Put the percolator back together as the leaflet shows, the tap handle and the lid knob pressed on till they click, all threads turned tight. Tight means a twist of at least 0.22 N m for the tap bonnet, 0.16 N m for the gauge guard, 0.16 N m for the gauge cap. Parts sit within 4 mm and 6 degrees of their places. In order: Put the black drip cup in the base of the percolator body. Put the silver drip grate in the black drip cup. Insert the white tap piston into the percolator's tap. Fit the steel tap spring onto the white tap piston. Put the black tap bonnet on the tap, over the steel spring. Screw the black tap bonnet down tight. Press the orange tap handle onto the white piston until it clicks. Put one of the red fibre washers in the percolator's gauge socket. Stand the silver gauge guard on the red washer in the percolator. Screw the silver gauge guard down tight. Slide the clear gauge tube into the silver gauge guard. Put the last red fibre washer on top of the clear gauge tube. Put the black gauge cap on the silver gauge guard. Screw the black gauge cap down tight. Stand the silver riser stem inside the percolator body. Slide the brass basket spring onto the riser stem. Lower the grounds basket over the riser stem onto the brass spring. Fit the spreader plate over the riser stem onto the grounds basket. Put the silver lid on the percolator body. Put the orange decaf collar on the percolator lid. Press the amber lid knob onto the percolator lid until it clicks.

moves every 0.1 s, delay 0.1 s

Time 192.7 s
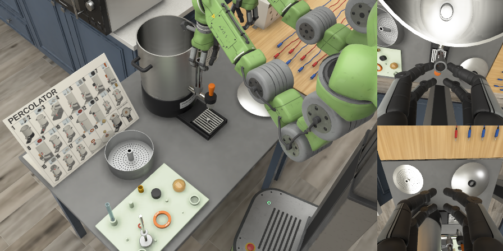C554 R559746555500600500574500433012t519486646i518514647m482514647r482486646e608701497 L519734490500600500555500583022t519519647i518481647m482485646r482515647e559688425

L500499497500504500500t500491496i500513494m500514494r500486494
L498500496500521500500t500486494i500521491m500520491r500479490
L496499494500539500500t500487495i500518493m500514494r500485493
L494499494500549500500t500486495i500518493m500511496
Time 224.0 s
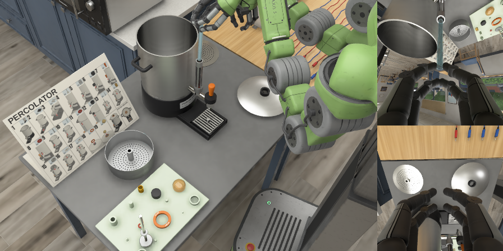C554 R559746555500600500574500433012t519486646i518514647m482514647r482486646e607703497 L514694492428569489515500401007t519511646i518487646m482494645r482505645e573692435

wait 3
L501500498
L500502498501501499500
L500504498
L500505498
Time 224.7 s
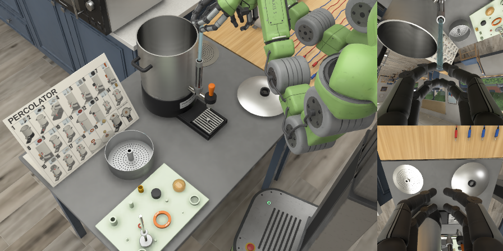C554 R559746555500600500574500433012t519486646i518514647m482514647r482486646e607703497 L514695492429569490514500401007t519511646i518487646m482494645r482505645e573693434

L501506498
L501505498
L501503498
hold
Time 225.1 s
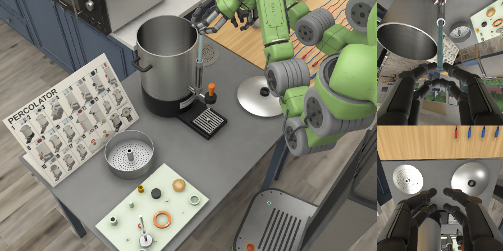C554 R559746555500600500574500433012t519486646i518514647m482514647r482486646e607703498 L514697492429570490514500401007t519511646i518487646m482494645r482505645e574694434

hold
L500500498
L500507498
L501515498
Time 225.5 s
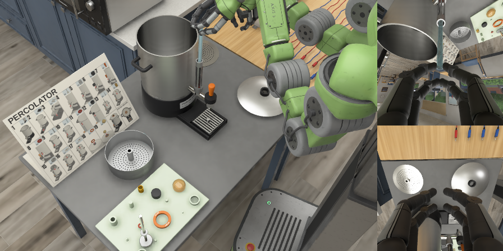C554 R559746555500600500574500433012t519486646i518514647m482514647r482486646e607703498 L513698492429570491514501401007t519511646i518487646m482494645r482505645e574694433

L501523498
L501527498
L500530498
L500531498
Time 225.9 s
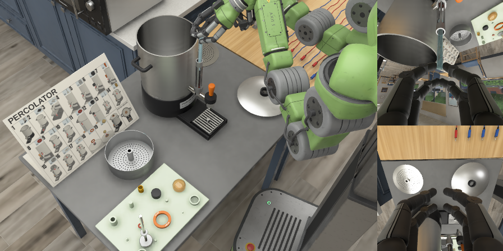C554 R559746555500600500574500433012t519486646i518514647m482514647r482486646e607703498 L514708492429570490514500401007t519511646i518487646m482494645r482505645e574699431

L501532498
L501530498
L501527499
L501524498
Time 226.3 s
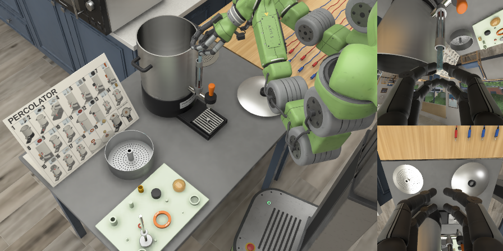C554 R559746555500600500574500433012t519486646i518514647m482514647r482486646e607703498 L514721491429570490514500401007t519511646i518487646m482494645r482505645e575706428

L501519498
L500513498
L500505499
hold
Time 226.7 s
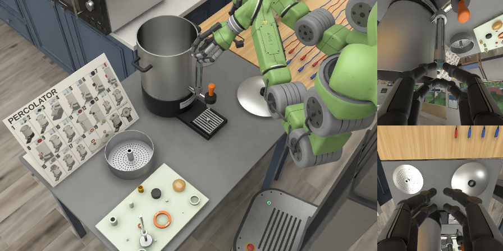C554 R559746555500600500574500433012t519486646i518514647m482514647r482486646e607703498 L513728491429570490514500401007t519511646i518487646m482494645r482505645e575709426

hold
Lt500493497i500510496m500509496r500491496
Lt500499500i500501500m500501500r500499500
Lt500501500i500499500m500499500r500501500
Lt500501500i500498500m500499500r500501500
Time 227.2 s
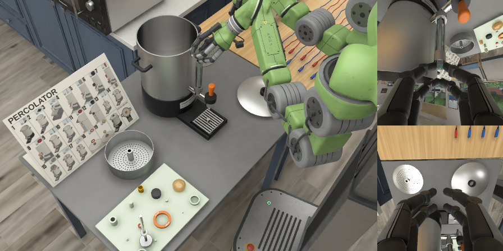C554 R559746555500600500574500433012t519486646i518514647m482514647r482486646e607703498 L513728492429570491514501401008t519512647i518487646m482494646r482506646e575709426

Lt500502499i500498500m500498499r500502499
Lt500502499i500497500m500498499r500502499
Lt500505499i500494500m500492500r500509500
Lt500504500i500492501m500492501r500509501
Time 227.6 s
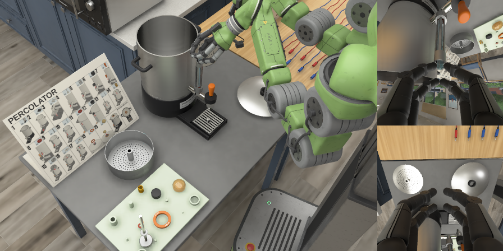C554 R559746555500600500574500433012t519486646i518514647m482514647r482486646e607703498 L514728492429570491514501401013t519514646i518486646m482491645r482508645e575709426

Lt500502500i500495500
Lt500500501i500500501m500496501
Li500503501r500502501
Li500503500
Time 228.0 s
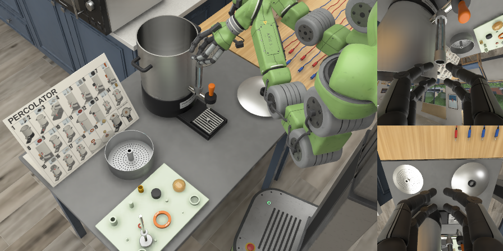C554 R559746555500600500574500433012t519486646i518514647m482514647r482486646e607703498 L514728492429570491514500401022t519518646i518479646m482484646r482516646e575709426

hold
hold
L500493497
L499488494t500503500i500498500m500497500r500503500
L494488485t500505500i500495500m500494500r500506500
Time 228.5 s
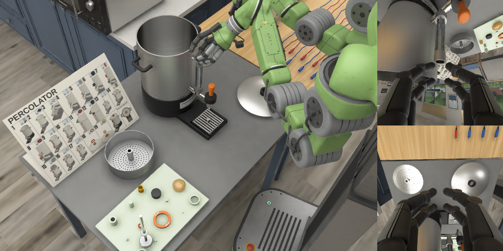C554 R559746555500600500574500433012t519486646i518514647m482514647r482486646e607703498 L513727491429570490514500401019t519518647i518482646m482483646r482517647e575709426

L489494475500501498500t500505500i500495500m500495500
L483502462500502496500
L479508454501503494500
L476514449501503493500
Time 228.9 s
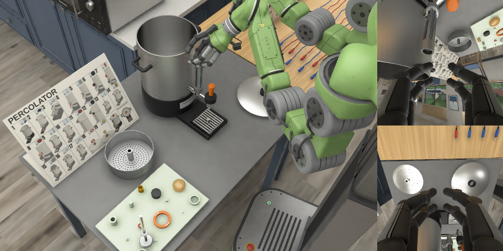C554 R559746555500600500574500433012t519486646i518514647m482514647r482486646e607703498 L509725483431572492512500401029t519523647i518478646m482477647r482523647e574711420

L476518449500504492500
Re499499501 L477521450500504491500e496515468
L477523451500505489500
L477526452500506488500
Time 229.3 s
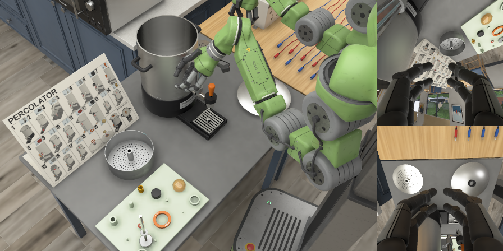C554 R559746555500600500574500433012t519486646i518514647m482514647r482486646e607703498 L500732463439579497506501400030t519523647i518477646m482477647r482523647e573717405

L477527453500506488500
L477529453499506488500
L477529454499506488500
L477530455499506488500
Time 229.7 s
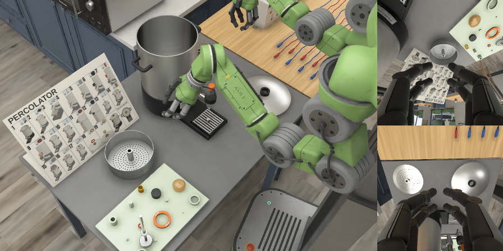C554 R559746555500600500574500433012t519486646i518514647m482514647r482486646e607703498 L491744444454589502497500400030t519523647i518477646m482477647r482523647e571720395

L476531455499507488500
L476532456499507488500
L477532456498506488500
L477532456498506489500
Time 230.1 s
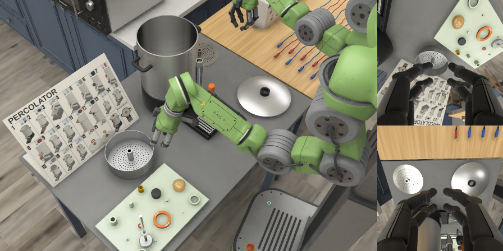C554 R559746555500600500574500433012t519486646i518514647m482514647r482486646e607703498 L481757426470595504488501401030t519523647i518477646m482477647r482523647e566721391

L478531456498506490500
L479532456498506491500
L481532455497505492500
L483532454497504493500
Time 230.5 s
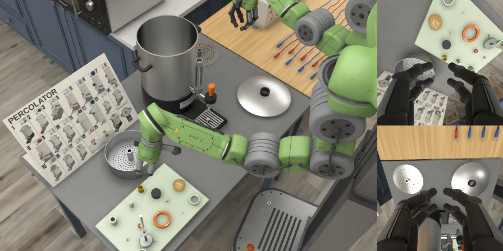C554 R559746555500600500574500433012t519486646i518514647m482514647r482486646e607703498 L472771408486599504479501402030t519523647i518477646m482477647r482523647e555722388

L484533455497504494500
L486534455498504495500
L488534457498503496500
L490534462498502498500
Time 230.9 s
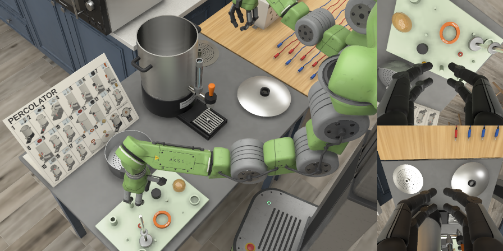C554 R559746555500600500574500433012t519486646i518514647m482514647r482486646e607703497 L466785389497600502473501404030t519523647i518477646m482477647r482523647e545722384

L493533469498501499500
L496528480
L498520490
L500510496
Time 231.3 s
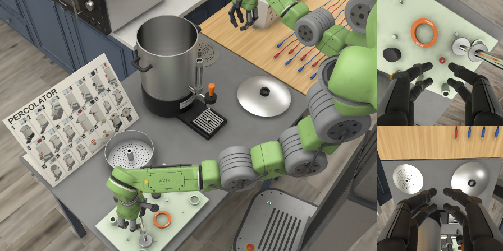C554 R559746555500600500574500433012t519486646i518514647m482514647r482486646e607703497 L462798376501600501471501404030t519523647i518477646m482477647r482523647e538723379

L501503499
hold
hold
hold
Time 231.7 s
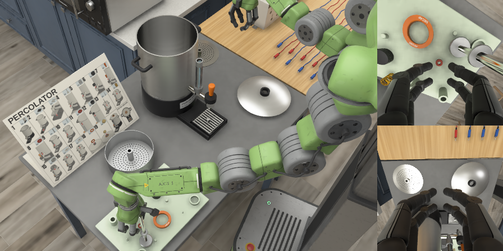C554 R559746555500600500574500433012t519486646i518514647m482514647r482486646e607703497 L462801375500600500471500404030t519523647i518477646m482477647r482523647e538724379

L501499500
L501499501
hold
hold
hold
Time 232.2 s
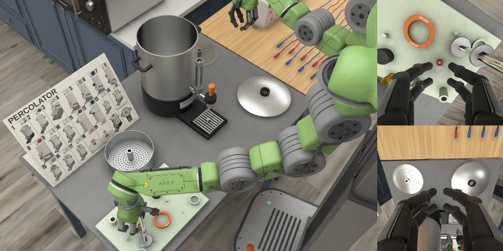C554 R559746555500600500574500433012t519486646i518514647m482514647r482486646e607703497 L462801376500600500471500404030t519523647i518477646m482477647r482523647e538724379

hold
L501499500
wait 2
L502505500500501500500
L502510500
L502513500
L501510500
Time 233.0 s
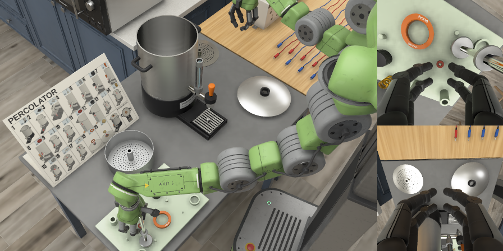C554 R559746555500600500574500433012t519486646i518514647m482514647r482486646e607703497 L462804376500600500470500405030t519523647i518477646m482477647r482523647e538724379

L501506500
hold
L501499500
Lt500497500i500502500m500503500r500496500
Lt500494500i500505500m500505500r500494500
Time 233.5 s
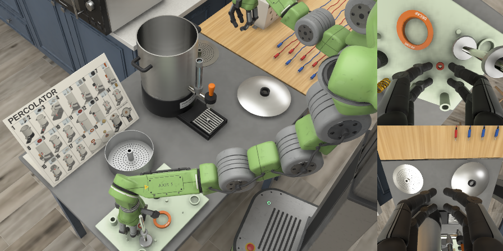C554 R559746555500600500574500433012t519486646i518514647m482514647r482486646e607703497 L462806376500600500470500405030t519523647i518477646m482477647r482523647e537725379

Lr500494500
Lt500494500i500505500m500505500r500494500
Lt500494500i500505500m500505500r500494500
Lt500495500i500505500m500505500r500494500
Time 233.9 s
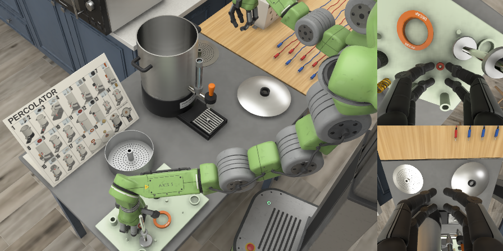C554 R559746555500600500574500433012t519486646i518514647m482514647r482486646e607703497 L462806376500600500470500405019t519517647i518482646m482482647r482517647e537725379

Lt500494500i500505500m500505500r500494500
Lt500500499i500500499m500505500r500494500
Lt500500499i500500499m500505500r500494499
Lm500505500r500494499
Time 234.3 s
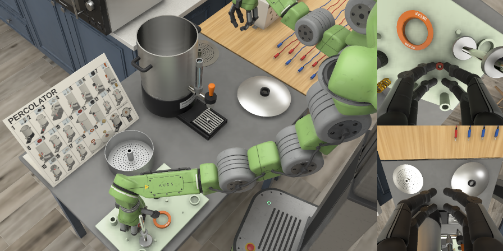C554 R559746555500600500574500433012t519486646i518514647m482514647r482486646e607703497 L462806376500600500470500405013t519513647i518484647m482488647r482510647e537725379

Lm500505500
Li500499500m500505500
Lt500495498i500506498m500506497r500495497
Lt500491497i500512496m500511494r500488494
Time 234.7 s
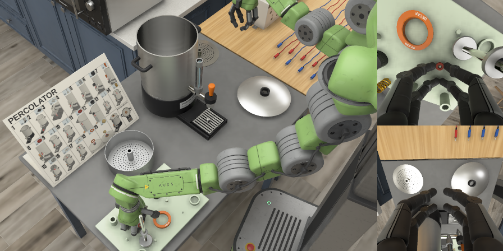C554 R559746555500600500574500433012t519486646i518514647m482514647r482486646e607703497 L462806376500600500470500405014t519514647i518484646m482492647r482506647e537725379

Lt500488495i500516493m500515491r500484491
Li500515494
Li500515494
Lm500515493r500485493
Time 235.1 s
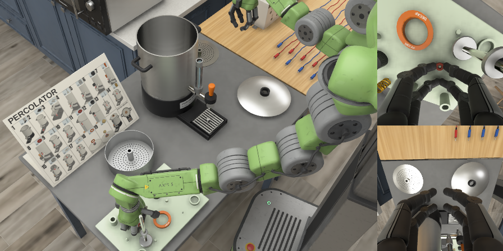C554 R559746555500600500574500433012t519486646i518514647m482514647r482486646e607703497 L462806376500600500470500405010t519512646i518486645m482494646r482505645e537725379

hold
L501498500
L501490500
L502480502500499500500
L506470511500497500500
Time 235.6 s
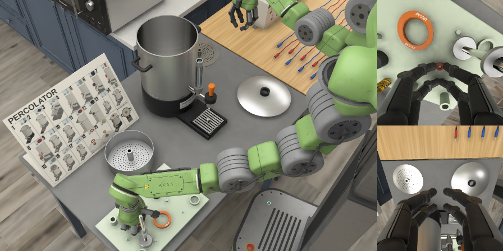C554 R559746555500600500574500433012t519486646i518514647m482514647r482486646e607703497 L462805376500600500470500405010t519512646i518486645m482493646r482504646e538725379

L512465521500494499500
L516462531500490499500
L519464538500487499500
L521467542500484499500e515494514
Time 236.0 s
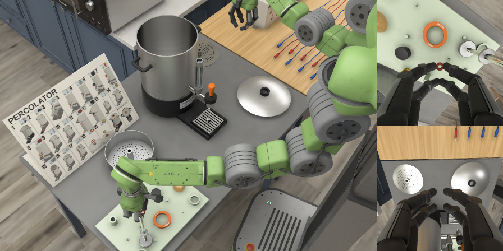C554 R559746555500600500574500433012t519486646i518514647m482514647r482486646e607703497 L466792383500600500478500402010t519512646i518486645m482493646r482504646e543723382

L521468543500482499500e514495514
L521470542501481499500
L520472540501481499500
L520473538501480499500
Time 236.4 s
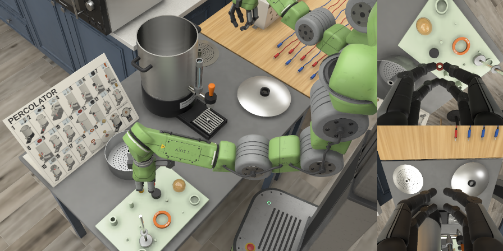C554 R559746555500600500574500433012t519486646i518514647m482514647r482486646e607702497 L474778400499600500502500400010t519512646i518486645m482493646r482504646e550721388

L519474535500480499500
L518476533500480499500
L517477533501480499500
L517478532501480499500
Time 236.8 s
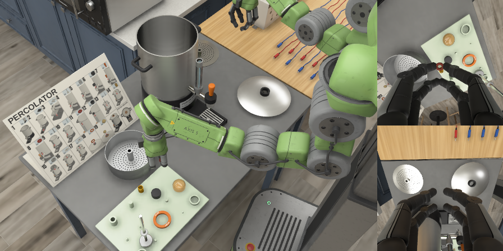C554 R559746555500600500574500433012t519486646i518514647m482514647r482486646e607703497 L481768415499600499530500404010t519512646i518486645m482493646r482504646e554716392

L517478531501480499500
L518478530500480499500
L517478530500480499500
L517479531501481499500e501488511
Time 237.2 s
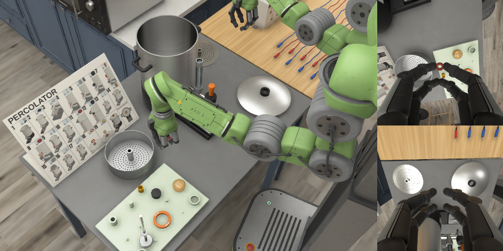C554 R559746555500600500574500433012t519486646i518514647m482514647r482486646e607703497 L488759428500600500555500417010t519512646i518486645m482493646r482504646e557709395

L518478531501481499500e500493512
L518478531500480500500e500494513
L518478532500480500500e499492515
L519478534501480499500e498490516
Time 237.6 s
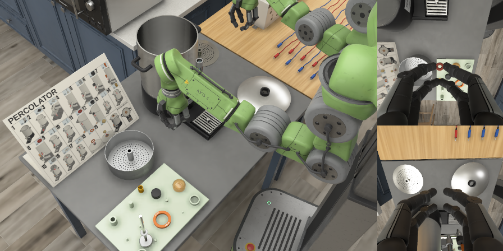C554 R559746555500600500574500433012t519486646i518514647m482514647r482486646e607703497 L494750441500600500576500435010t519512646i518486645m482493646r482504646e558705400

Re499501501 L519478536501480499500e498486517
L520477538500480500500
L521476541500480500500e498483522
L521475543501481500500
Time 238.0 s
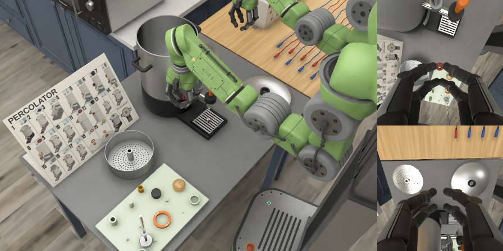C554 R559746555500600500574500433012t519486646i518514647m482514647r482486646e607703497 L502741456500600500591500459010t519512646i518486645m482493646r482504646e557699407

L521475545501482500500
L521476545501484500500
L520480543501486500500
L516485535501488500500
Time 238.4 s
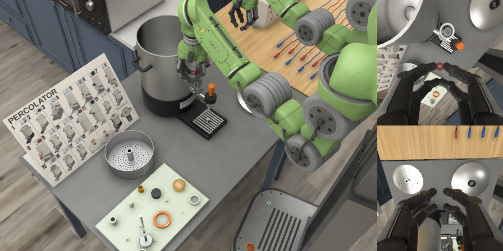C554 R559746555500600500574500433012t519486646i518514647m482514647r482486646e607703497 L510731475500600500599500483010t519512646i518486645m482493646r482504646e557690417

L512491526501491500500
L507499515501495500500
L503504506
L501504501
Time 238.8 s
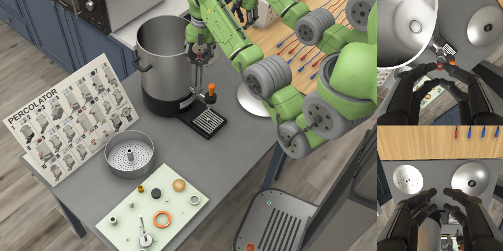C554 R559746555500600500574500433012t519486646i518514647m482514647r482486646e607703497 L515728487500600500600500496010t519512646i518486645m482493646r482504646e557684425

hold
L501500498
hold
hold
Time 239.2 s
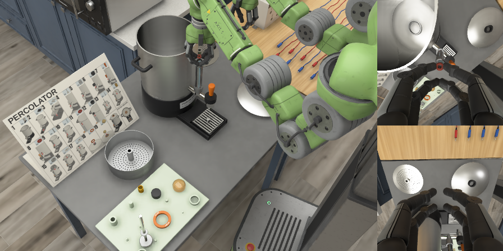C554 R559746555500600500574500433012t519486646i518514647m482514647r482486646e607703497 L515729488500600500600500496010t519512646i518486645m482493646r482504646e557685425

hold
hold
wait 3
L500499497e498503501
Le498503501
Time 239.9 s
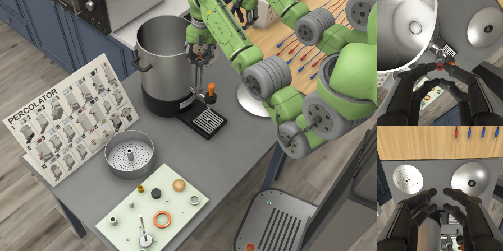C554 R559746555500600500574500433012t519486646i518514647m482514647r482486646e607703497 L515729488500600500600500496010t519512646i518486645m482493646r482504646e557685425

hold
hold
L501500498
hold
hold
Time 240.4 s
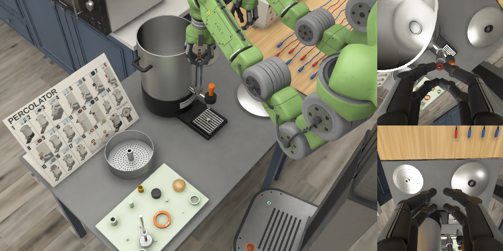C554 R559746555500600500574500433012t519486646i518514647m482514647r482486646e607703497 L515729488500600500600500496010t519512646i518486645m482493646r482504646e557686425

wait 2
L501501498500499500500
L501502499
L501503499
L501503498
